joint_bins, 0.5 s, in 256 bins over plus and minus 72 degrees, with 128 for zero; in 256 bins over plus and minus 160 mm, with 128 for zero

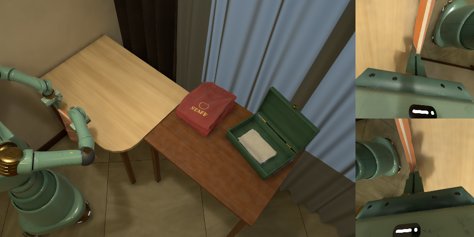R joints 67 33 -84 101 93 -88 3, 437 -97 90, 2 18 -98, 100 0 2, 2. L joints 70 39 -88 103 95 -92 3, 435 155 89, 2 -6 -100, -100 0 -2, 2. Torso joints 368. Base. Camera 136 -1100 1615, 41 34 -84, 66 -75 2

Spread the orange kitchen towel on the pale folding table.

127 115 129 98 129 129 111 9 124 116 130 100 128 133 110 0 128 128 128 128
